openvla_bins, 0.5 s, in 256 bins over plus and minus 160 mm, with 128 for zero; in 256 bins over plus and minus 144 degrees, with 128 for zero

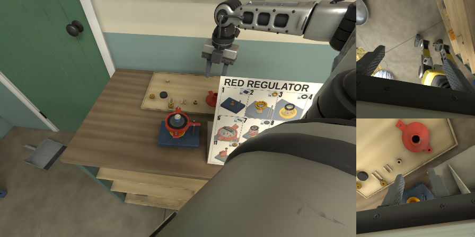R 140 -161 609, 0 64 77, 89 35 -29, 45. L -375 111 33, 0 63 78, 76 -50 41, 110. Base. Head -41 51. Camera 1343, 0 -63 -77

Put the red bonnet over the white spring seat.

151 149 194 128 129 129 105 128 128 128 128 128 128 255 128 128 128 128 128
